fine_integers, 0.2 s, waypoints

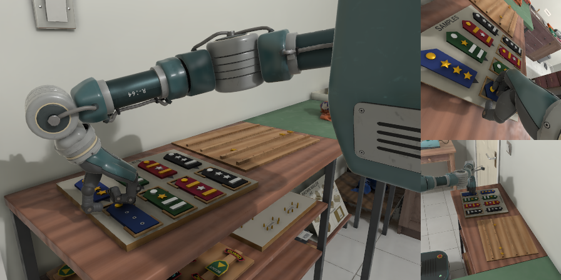R 480 178 867, 2 13 -99, -8 -99 -13, 16, tips 17 24 106, 18 66 101, 7 44 74, -10 40 66, -21 39 59. Base. Camera -37 399 1175, 70 -65 -30, -68 -73 -1
48006,17805,86686,-30100,1186,-254,1552,1698,2432,10613,1830,6598,10110,664,4370,7405,-968,4000,6589,-2118,3898,5936,0,0,0

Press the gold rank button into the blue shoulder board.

47942,18078,85429,-29983,1118,-143,1783,1691,2432,10612,1632,7182,11004,664,4370,7366,-976,4066,6506,-2095,3896,5935,4,5,1
